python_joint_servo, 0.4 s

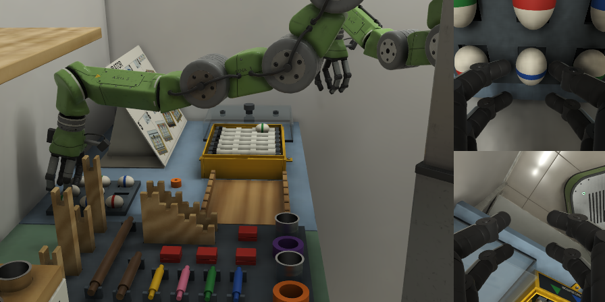R joints 20 -24 91 48 115 153 -71, 450 -331 988, 0 0 -100, -97 24 0, 34, tips 18 -25 147, 18 25 147, -18 25 147, -18 -25 146. L joints 28 28 36 29 26 -96 -46, 609 497 872, 17 15 -97, -68 73 -1, 35, tips 19 25 146, 18 -26 147, -18 -25 147, -18 25 146. Torso joints 746. Base. Camera -457 1001 1363, 67 -65 -34, -70 -71 -2
right.servo_j([0.348, -0.427, 1.594, 0.836, 2.016, 2.669, -1.231])
right.gripper.move(0.034)
right.move_thumb(0.018, -0.025, 0.147)
right.move_index(0.018, 0.025, 0.147)
right.move_middle(-0.018, 0.025, 0.147)
right.move_ring(-0.018, -0.025, 0.146)
left.servo_j([0.496, 0.482, 0.624, 0.514, 0.457, -1.675, -0.805])
left.gripper.move(0.035)
left.move_thumb(0.019, 0.025, 0.146)
left.move_index(0.018, -0.026, 0.147)
left.move_middle(-0.018, -0.025, 0.147)
left.move_ring(-0.018, 0.025, 0.146)
torso.move(0.746)
base.move(0.000, 0.000, 0.000)

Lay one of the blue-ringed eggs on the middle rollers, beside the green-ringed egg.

right.move_middle(-0.018, 0.025, 0.146)
left.servo_j([0.496, 0.481, 0.625, 0.514, 0.457, -1.676, -0.805])
left.gripper.move(0.023)
left.move_thumb(0.019, 0.021, 0.146)
left.move_index(0.018, -0.019, 0.147)
left.move_middle(-0.018, -0.019, 0.147)
left.move_ring(-0.018, 0.021, 0.146)
